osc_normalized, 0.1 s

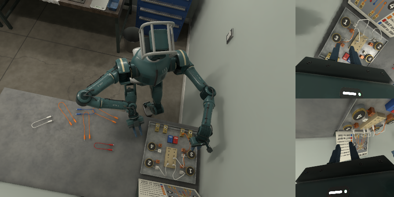R 465 -192 969, 81 9 -59, -11 99 0, 27. L 658 138 1042, 31 -3 -95, -9 -100 0, 30. Base. Camera 715 -352 2203, -37 22 -91, 26 96 12

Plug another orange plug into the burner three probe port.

[0.000, 0.000, 0.000, 0.000, 0.000, 0.000, 0.51, 0.000, 0.000, 0.000, 0.000, 0.000, 0.000, 0.46, 0.000, 0.000, 0.000]
